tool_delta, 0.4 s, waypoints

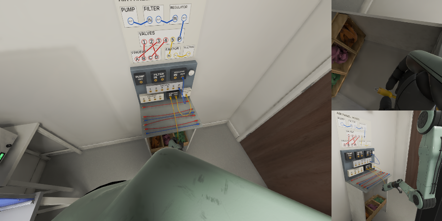R 105 923 390, 46 54 70, -88 19 44, 6, tips 22 38 129, 24 74 131, 8 52 89, -14 49 80. Base. Head -65 52. Camera 1625, 0 79 62, 100 0 0

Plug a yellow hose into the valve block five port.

R500500500500500500494t500502500i501492500m500501500r500500500 B500500500 E501500
